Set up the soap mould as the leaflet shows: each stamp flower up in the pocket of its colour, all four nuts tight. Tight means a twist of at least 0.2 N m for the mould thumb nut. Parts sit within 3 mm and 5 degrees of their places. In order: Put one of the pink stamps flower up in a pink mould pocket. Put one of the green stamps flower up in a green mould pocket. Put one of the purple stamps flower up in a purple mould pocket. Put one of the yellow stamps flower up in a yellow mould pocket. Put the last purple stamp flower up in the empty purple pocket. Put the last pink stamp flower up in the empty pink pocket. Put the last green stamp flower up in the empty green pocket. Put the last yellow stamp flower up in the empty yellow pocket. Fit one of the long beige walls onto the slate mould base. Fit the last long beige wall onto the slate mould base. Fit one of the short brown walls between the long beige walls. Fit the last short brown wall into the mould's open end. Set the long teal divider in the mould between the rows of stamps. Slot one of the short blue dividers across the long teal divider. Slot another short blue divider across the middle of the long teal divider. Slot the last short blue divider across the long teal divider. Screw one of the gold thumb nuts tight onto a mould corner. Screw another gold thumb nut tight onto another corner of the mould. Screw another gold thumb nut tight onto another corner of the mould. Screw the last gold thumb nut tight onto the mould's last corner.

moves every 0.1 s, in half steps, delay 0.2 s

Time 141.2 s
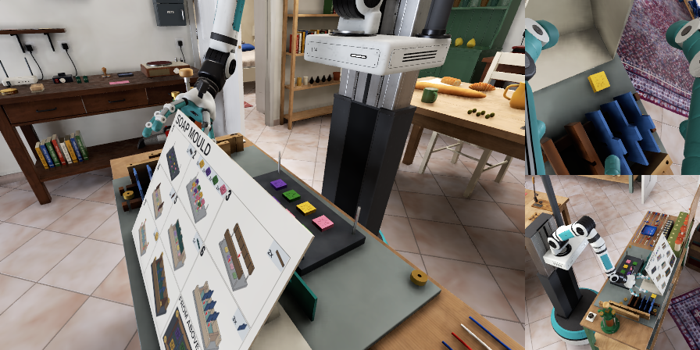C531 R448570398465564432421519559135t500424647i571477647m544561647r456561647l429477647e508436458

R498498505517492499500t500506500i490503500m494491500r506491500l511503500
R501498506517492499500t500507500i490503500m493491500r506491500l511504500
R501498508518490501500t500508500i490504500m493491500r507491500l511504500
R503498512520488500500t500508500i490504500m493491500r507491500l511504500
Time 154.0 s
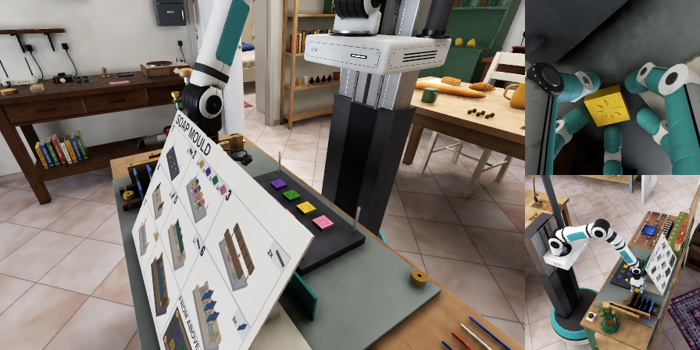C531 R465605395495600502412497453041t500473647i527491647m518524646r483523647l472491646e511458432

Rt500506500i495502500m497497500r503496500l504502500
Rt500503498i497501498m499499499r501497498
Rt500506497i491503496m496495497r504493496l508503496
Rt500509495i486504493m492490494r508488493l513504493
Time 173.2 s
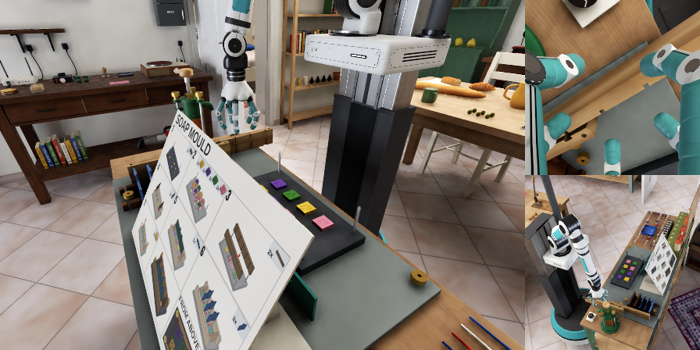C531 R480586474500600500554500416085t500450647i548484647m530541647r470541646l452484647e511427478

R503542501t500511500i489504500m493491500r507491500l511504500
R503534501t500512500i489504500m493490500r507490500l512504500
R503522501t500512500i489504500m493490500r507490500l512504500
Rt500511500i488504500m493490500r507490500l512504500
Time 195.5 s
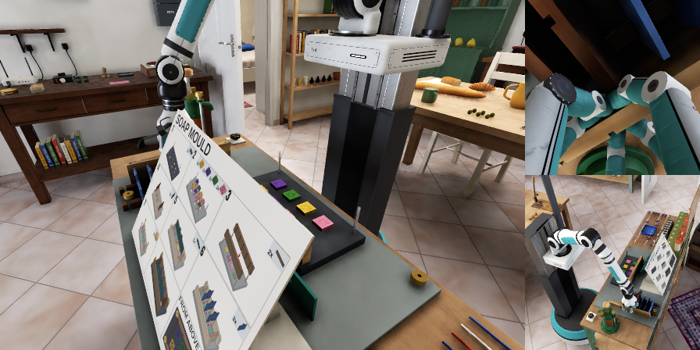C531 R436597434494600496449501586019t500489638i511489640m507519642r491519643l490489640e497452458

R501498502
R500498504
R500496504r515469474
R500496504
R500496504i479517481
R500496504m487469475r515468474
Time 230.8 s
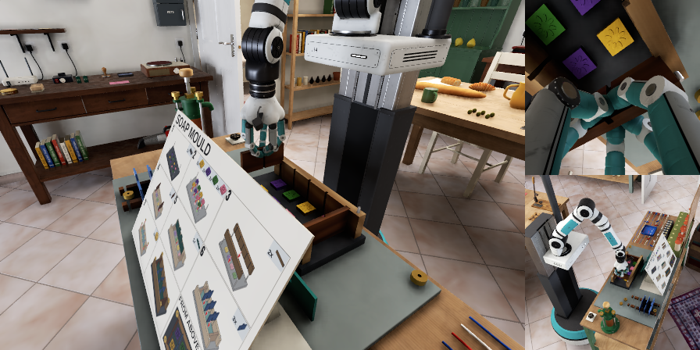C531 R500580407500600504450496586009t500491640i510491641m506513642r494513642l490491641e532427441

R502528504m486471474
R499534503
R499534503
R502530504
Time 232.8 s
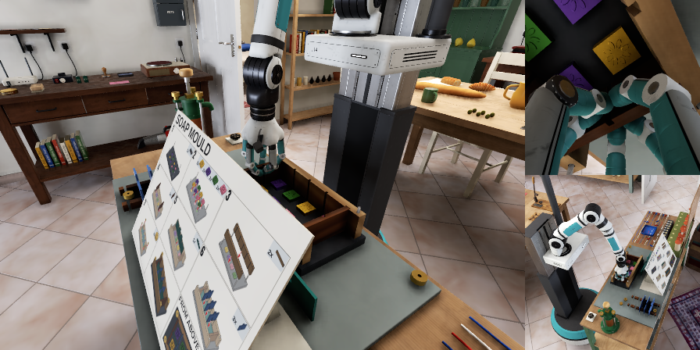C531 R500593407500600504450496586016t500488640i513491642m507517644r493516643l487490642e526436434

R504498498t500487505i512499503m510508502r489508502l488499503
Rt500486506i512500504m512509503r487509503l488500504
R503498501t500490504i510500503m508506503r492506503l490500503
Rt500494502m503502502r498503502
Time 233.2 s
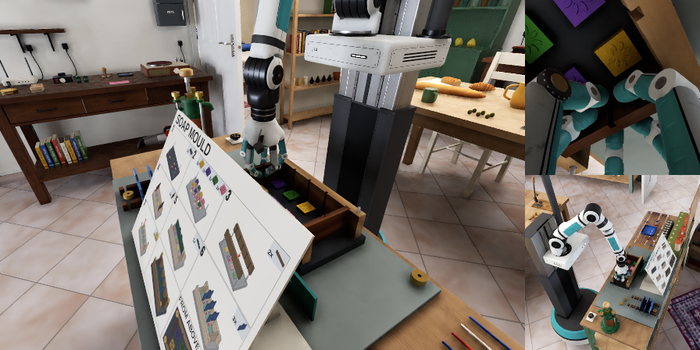C531 R501593406500600504450496586041t500474645i524490645m517524645r482524645l476490645e526436434

Rt500496501r501500501l496500501
Rm499499500
Ri501500500
R501496502t500502500i500501501m499499500r501499500l500501501
R501482502t500505500i496502500m497496500r503496500l503502500
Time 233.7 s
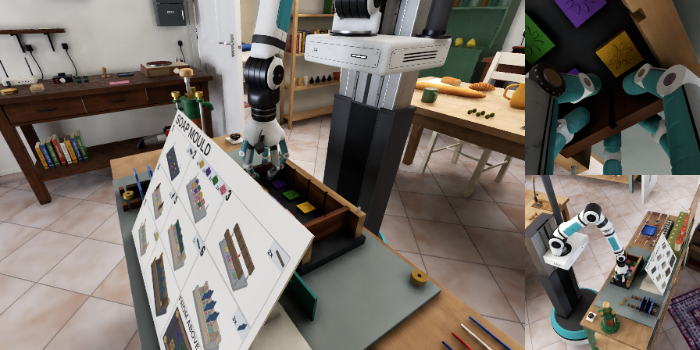C531 R501593406500600504450496586046t500469647i529490646m518525647r482525647l471490646e527436434

R501468502t500505500r503496500l504502500
R500452500t500504500i496502500m497496500r503496500l505502500
R501440497500496500500t500507497i491503496m494492496r506492496l509503496
R501434482501482497500t500501500i499500500m499499500r501499500l501500500
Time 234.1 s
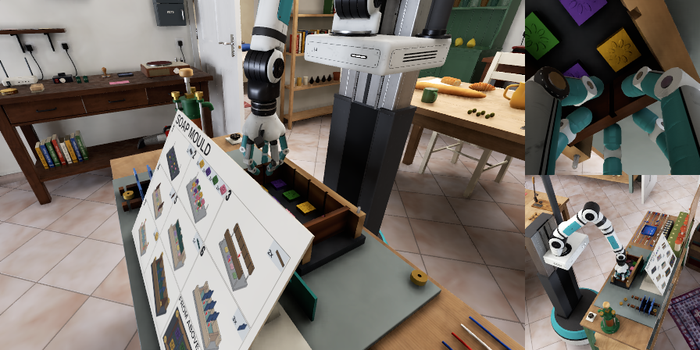C531 R501585406499600504449496586036t500475647i525492646m515521647r485521647l475492646e529432436

R502438464500468496500l500500501
R501450443500454496500i503499502
R499462428500444496500m501501501l499500501
R499478419499438494500
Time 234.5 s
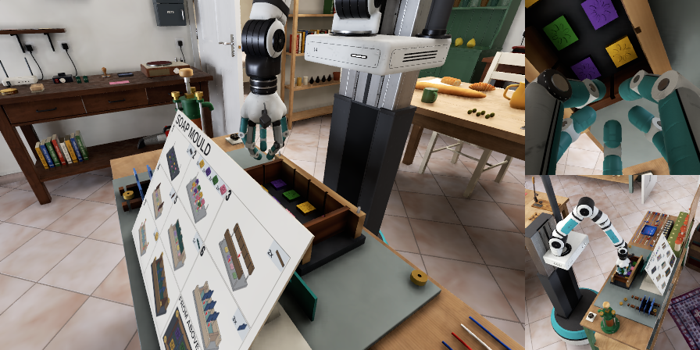C531 R501573396501600504427498569034t500476647i524492646m515520646r486520647l476492647e535426439

R501488414499436494500
R501496414498438495500
R501500414497438493500
R499504415497438493500
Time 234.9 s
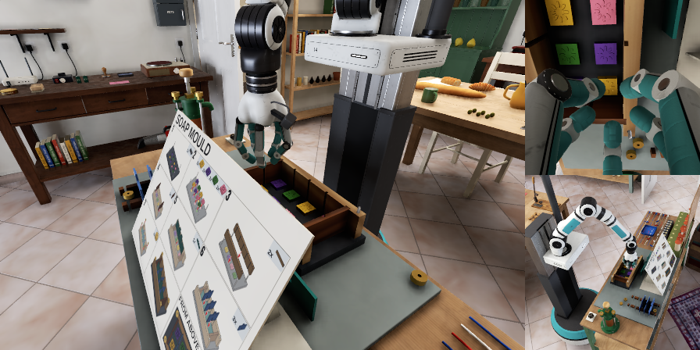C531 R501571376503600505404502528034t500475647i524492647m515520647r486520647l476492647e536431432

R499508415496438495500
R500510417496438495500
R501512419495438494500
R500514432495446494500
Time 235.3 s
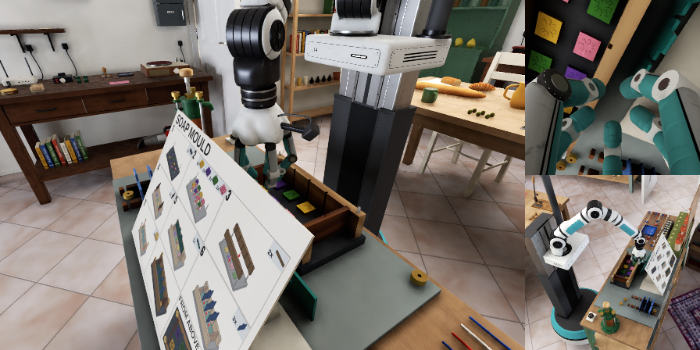C531 R501573360505600505401506486034t500475647i524492647m515520647r486520647l476492647e535442423

R500516447496456495500
R500518465497468497500
R502516479497482499500
R501508493498492501500
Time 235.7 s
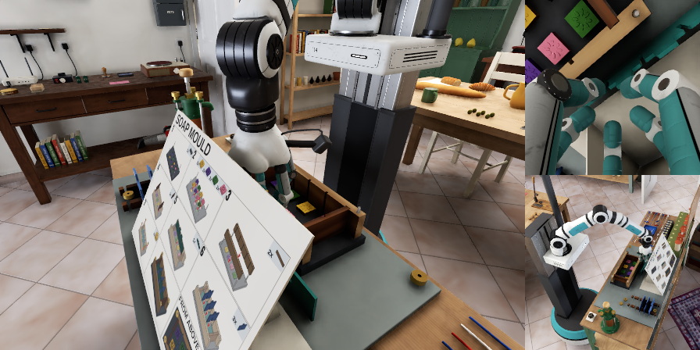C531 R501577347508600505412509453034t500475647i524492647m515520647r486520647l476492647e534453416

hold
hold
hold
R501514502
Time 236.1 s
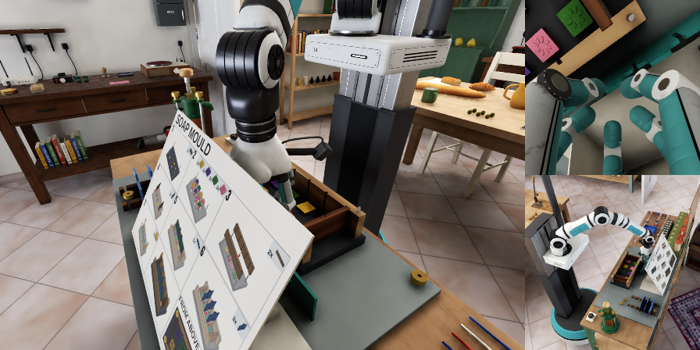C531 R501578346507600505414509450034t500475647i524492647m515520647r486520647l476492647e534454415

R501532502
R501546502
R501546502
R501536502
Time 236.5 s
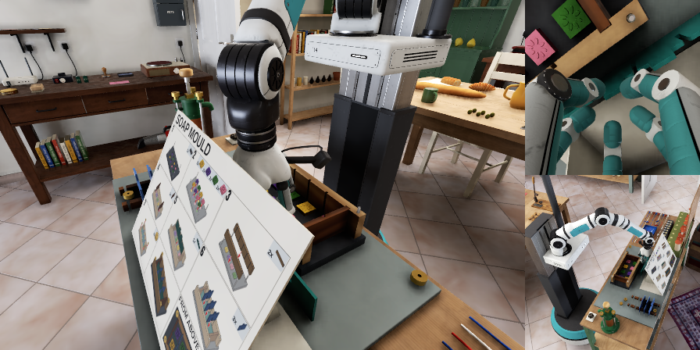C531 R501586345507600505414509450034t500475647i524492647m515520647r486520647l476492647e533459414

R501522502497500499500
R502510504
hold
hold
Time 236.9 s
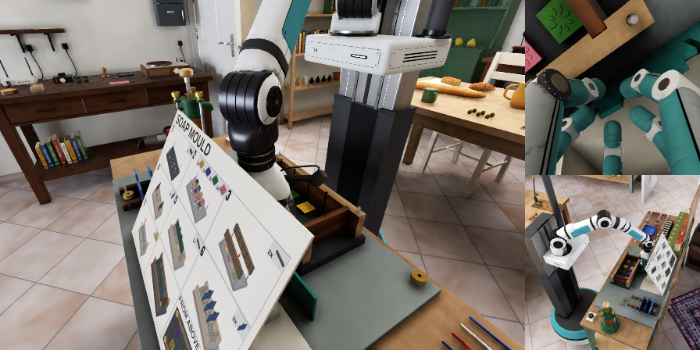C531 R501591345508600504414509450034t500475647i524492647m515520647r486520647l476492647e533463412

hold
Rt500503500i497501500m498497500r502497500l504501500
Rt500505500i495502500m497496500r503496500l505501500
Rt500505500m497496500r503496500
Rt500505500i495502500m497495500r503496500l505502500
Rt500505500i495502500m497495500r503496500l505502500
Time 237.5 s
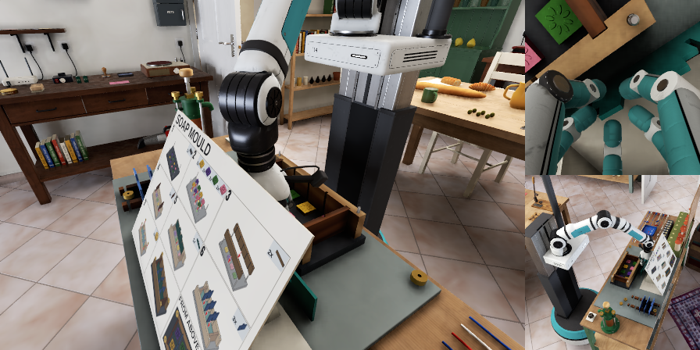C531 R501591345508600504414509450026t500480647i520493647m513517647r488517647l480493647e533463412

Rt500505500i495502500m496495500r503495500l506502500
Rt500505500i495502500m496495500r503495500l506502500
Rt500505500i494502500r503495500l502500500
Rt500505500i499500499m499499499r501499499l501501499
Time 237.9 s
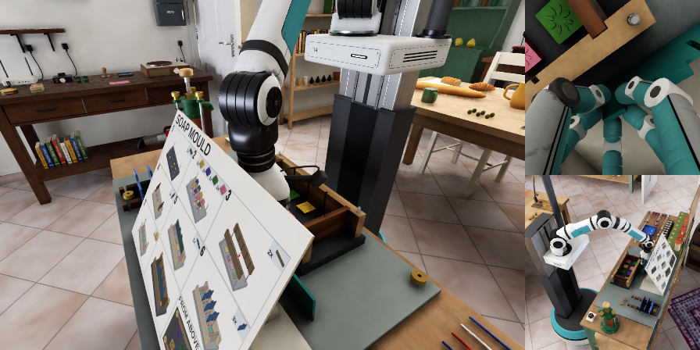C531 R501591345508600504414509450017t500485647i516495647m510513647r490514647l484495648e533463412

Rt500505500
Rt500505500
Rt500505500m500500499l501501499
Rt500503498i495502498m497495497r503495498l506503497
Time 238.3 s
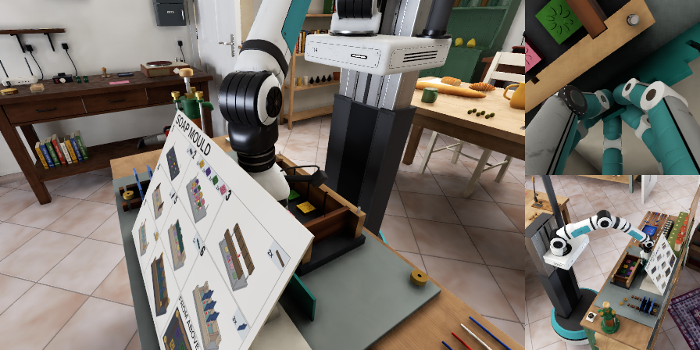C531 R501591345508600504414509450011t500491647i516494647m509513647r491513647l484494647e533463412

Rt500511492i481507489m488483488r511484489l520507488
Rt500521482i468511475m480471474r520472474l533512474
Rt500528476i461514463m476466462r524466462l539515463
Rt500526477m477467463r522467463
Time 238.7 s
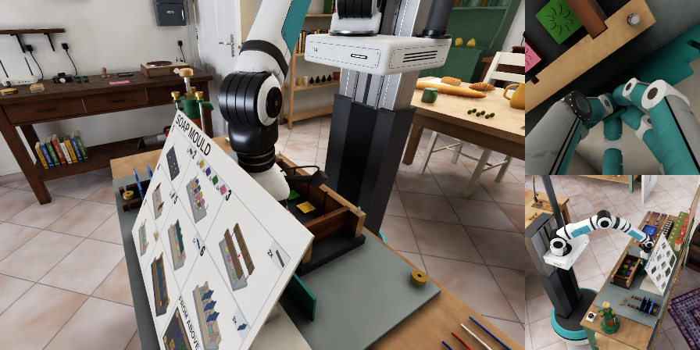C531 R501591345508600504414509450005t500495645i512495646m507511646r493511646l488495646e533463412

Rt500525479
Ri466513466m478467464r521467464l535513465
hold
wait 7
Rt500524480m479466463r520467464
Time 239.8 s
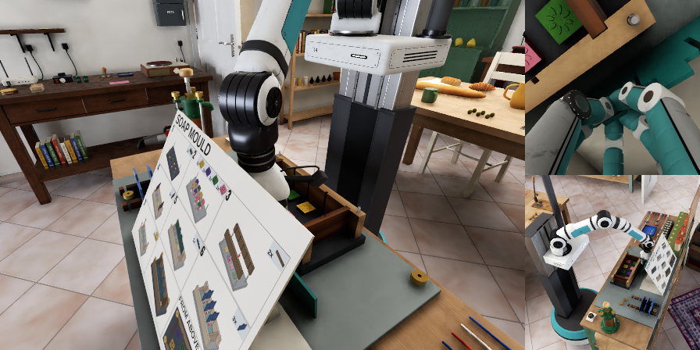C531 R501591345508600504414509450003t500496644i510495644m506510645r494510645l490495645e533463412

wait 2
R501480502
R501460502
R501436502
R500420504
R501410506
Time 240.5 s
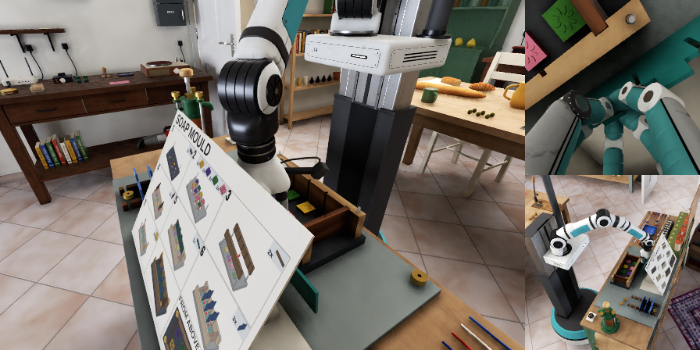C531 R501581345507600504414508450003t500496644i510495644m506510645r494510645l490495645e533457414

R504414514t500523481r520466464
R510430533499500503500
R516450554498500505500
R522470578498500505500
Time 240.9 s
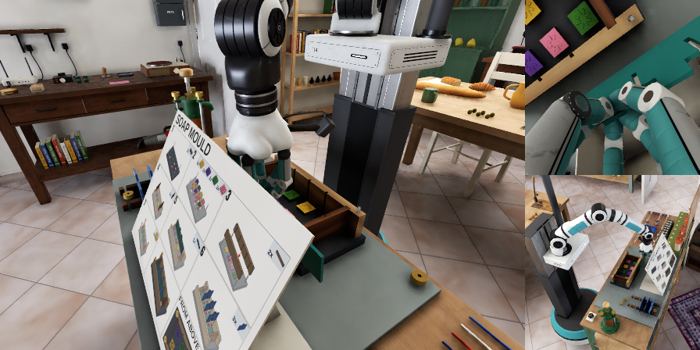C531 R502565350506600503414507450003t500496644i510495644m506510645r494510645l490495645e537444420

R525484596498502505500
R528496606496502506500
R530504605496500506500m480465462r519466463
R527510595498500505500
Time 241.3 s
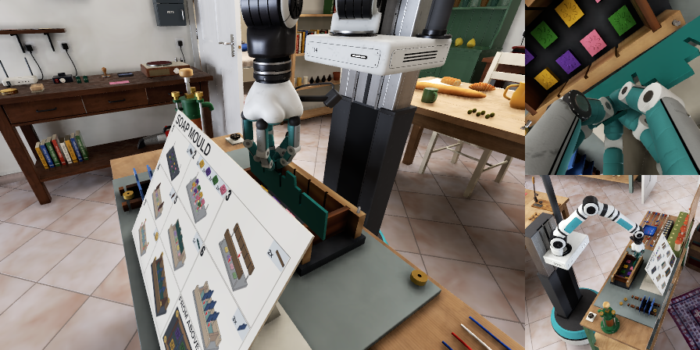C531 R507562368502600501413502451002t500496644i510495644m506510645r494510645l490495645e541428432

R522516584498500505500
R516518561498500505500
R511516539
R506510517
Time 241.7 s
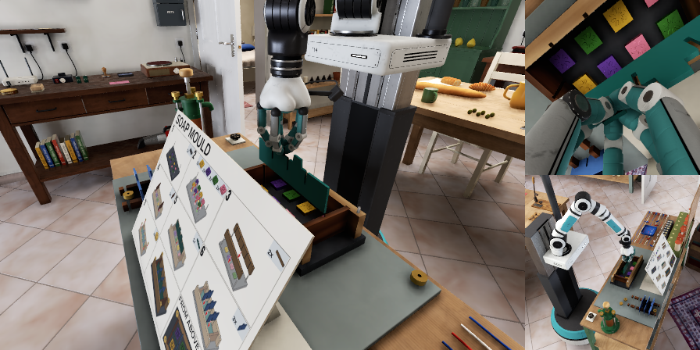C531 R512566385497600498413497451002t500496644i510495644m506510645r494510645l490495645e544421439

R501502508
hold
hold
R503506503497502499500
R503516503494502496500
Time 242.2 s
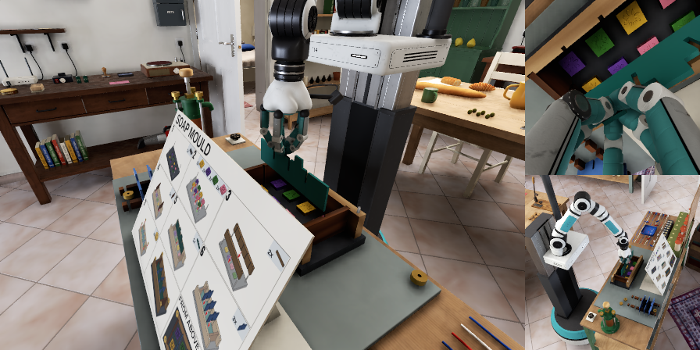C531 R512567387497600499413497451002t500496644i510495644m506510645r494510645l490495645e544421439

R502518504
R502514504
R502510504t500523482m481465462r518465463l535514465
R501506502
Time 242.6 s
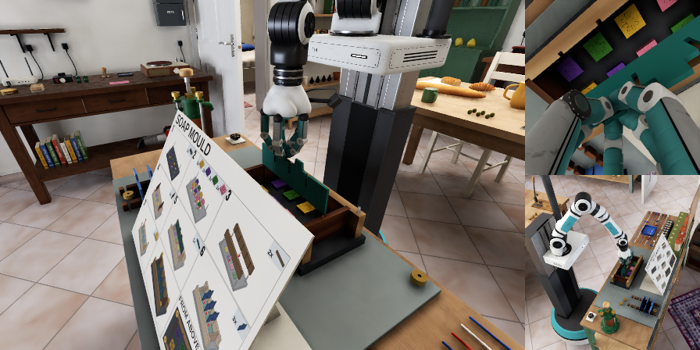C531 R513571387499600496413497452002t500496644i510495644m506510645r494510645l490495645e542423438

R501506502
R502508504
hold
hold
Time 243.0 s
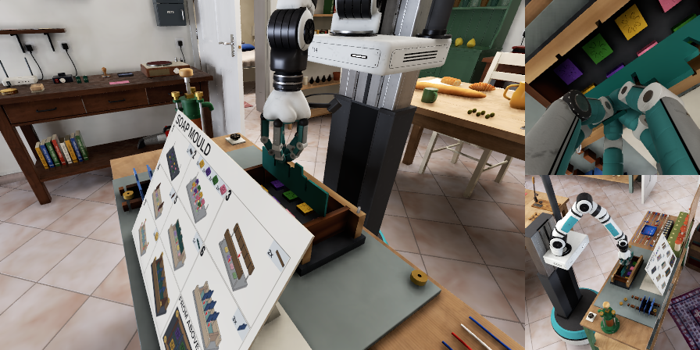C531 R513573387499600496413497452002t500496644i510495644m506509645r494510645l490495645e541424437

hold
R501508502
R501520502
R500528500
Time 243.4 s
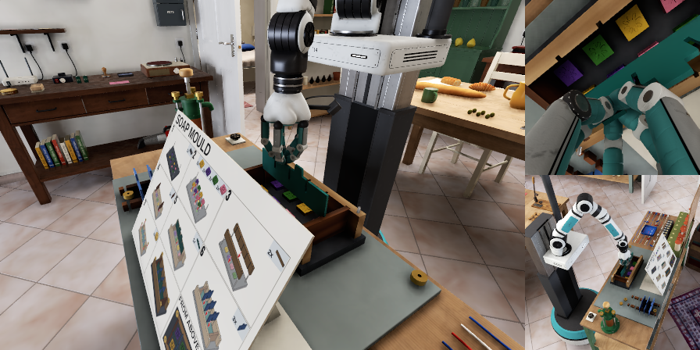C531 R513574387499600496413497452002t500496644i510495644m506509645r494510645l490495645e541425436

R501532502
R502534504
R499530503
R499524503
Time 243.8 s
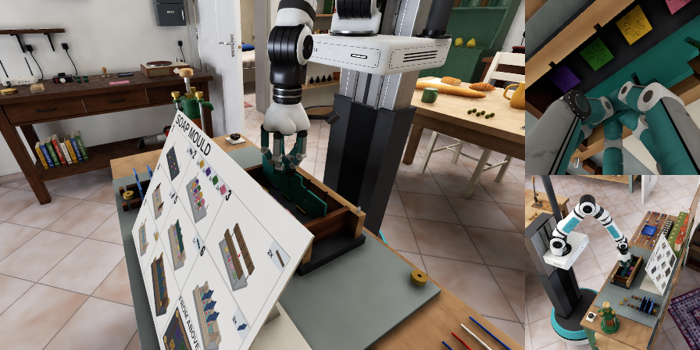C531 R513582387499600496413497452002t500496644i510495644m506509645r494510645l490495645e539430432

R501520502
R501512502
R501506502
hold
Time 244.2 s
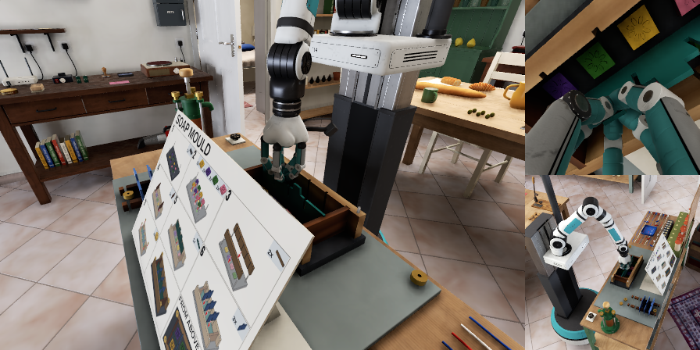C531 R513587387499600496413497452002t500496644i509495644m506509645r494510645l491495645e537433429

hold
R501498502
Rt500522483m482465463r517465464
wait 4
Ri467514466l534514465
Rm482464462r517465463
Rt500516488i476511478m486472475r514472475l525511477
R502500504t500504496i494504495m496491494r504491494l506504495
Rt500499500i503501501m501500500r499500500l497501501
Ri504501501m501501500r499500500l496501501
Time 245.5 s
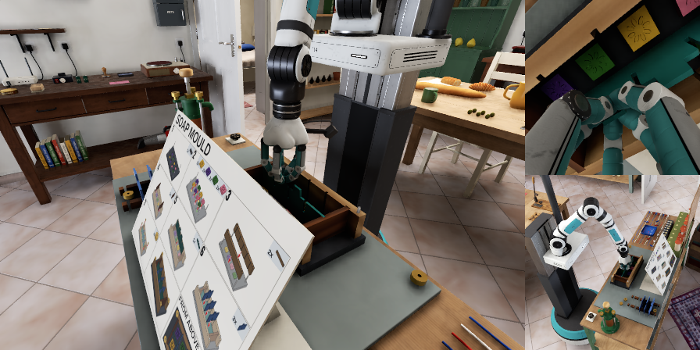C531 R513587387499600496413497452004t500494644i511494645m507510645r493510645l489494645e537433429

Rt500499499i504501500r499500499l496501500
Rt500499499m500500499r500500499
Rt500496499i504501499m502501499r498502499l496501499
R502500504t500488501i508500501m505506500r495506501l492500501
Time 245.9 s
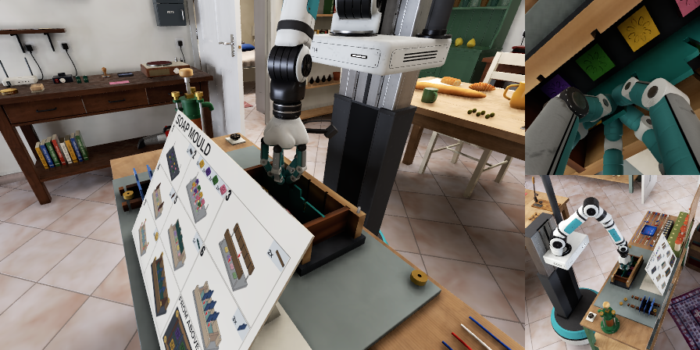C531 R513587387499600496413497452008t500493644i515493645m508512646r493512645l485493645e537433429

Rt500484502i512498501m508510501r491510501l488499501
Rm508509501
Rt500493502i505499501m504504501r497504501l495499501
Rt500498501i500500501m500500501r500500501l500500501
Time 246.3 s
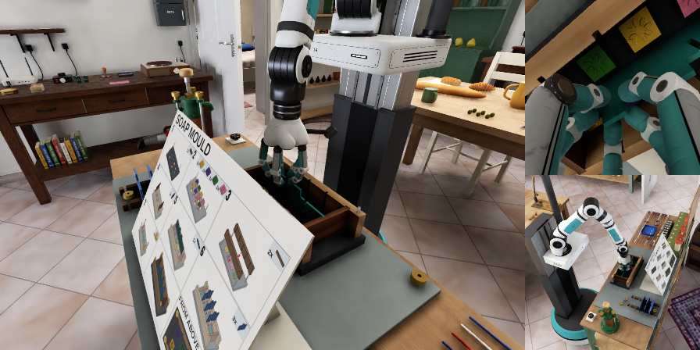C531 R513587387499600496413497452033t500477645i526492646m515520646r485521646l475493646e537433429

Ri498501501r502498501l502500501
Ri497501500l503500500
Rm499499500r501499500l502500500
hold
R502498504i499500500
Ri499500500l501500500
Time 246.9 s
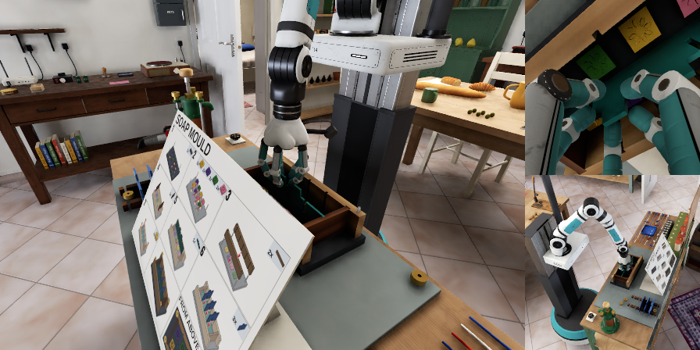C531 R513587387499600496413497452032t500476646i524493647m514519647r486519647l477493647e537433429

R503498503i499500500
hold
R502498504
R502498504
hold
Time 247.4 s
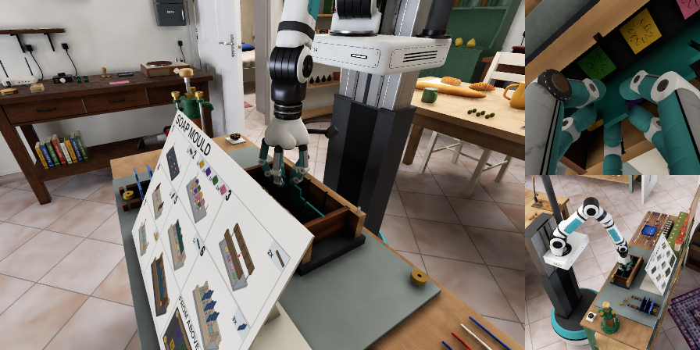C531 R513587388499600496413497452032t500476646i523493646m514519647r486519647l477493647e537433429

hold
R501482502t500498500i502499500m502502500r498502500l498499500
R501462502t500494500i506498500m504505500r496505500l495498500
R500444504t500491500i509497500m506507500r494507500l491497500
R496432506t500492500m505506500r495506500
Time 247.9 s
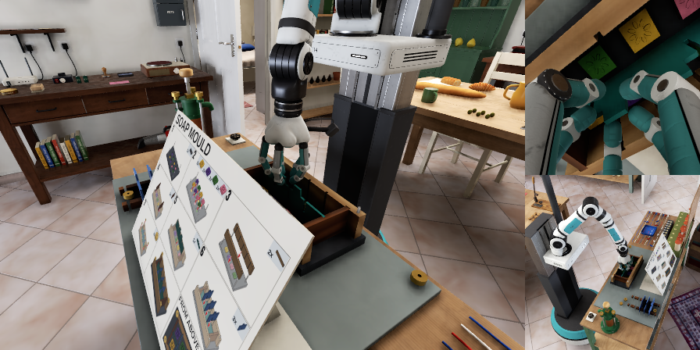C531 R513582388499600496413497451038t500473646i525492646m516522647r484522647l475492647e539430431

R479436507m503504500r497504500
R457448513502500499500
R428464519
R402476526
